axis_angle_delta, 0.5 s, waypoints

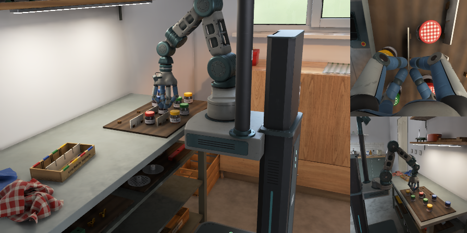R 405 -143 90, 0 14 -99, 70 -71 -10, 14, tips 0 -17 156, 16 0 155, 0 16 155, -16 0 155. Base. Camera -393 1319 592, 43 -84 -32, -90 -44 -3

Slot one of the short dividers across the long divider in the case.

position: 0.0 0.0 -3.9; rotation: -0.16 -0.63 0.76 0.7; gripper: 1.0; thumb: 0.0 0.4 0.2; index: -0.3 0.0 0.2; middle: 0.0 -0.1 0.2; ring: 0.1 0.0 0.2
base: 0.0 0.0 0.0
